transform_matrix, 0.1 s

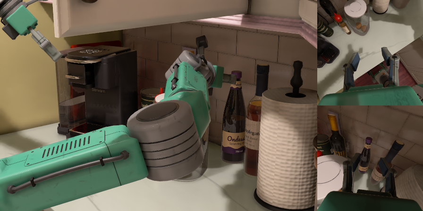R 762 -258 282, 93 28 -26, 29 -96 0, 49. L 417 -23 359, 51 -40 -76, -49 -86 12, 58. Base. Camera -185 -992 560, 67 69 -28, 71 -70 -1
right matrix: 0.249 0.287 0.925 0.762 0.079 -0.958 0.276 -0.258 0.965 0.005 -0.261 0.282; gripper: 0.049
left matrix: 0.707 -0.491 0.509 0.417 -0.315 -0.863 -0.396 -0.023 0.633 0.120 -0.765 0.359; gripper: 0.058
base: 0.000 0.000 0.000

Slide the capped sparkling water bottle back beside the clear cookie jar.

right matrix: 0.262 0.291 0.920 0.742 0.085 -0.957 0.278 -0.268 0.961 0.006 -0.275 0.282
left matrix: 0.707 -0.491 0.509 0.417 -0.314 -0.863 -0.395 -0.023 0.633 0.120 -0.765 0.359
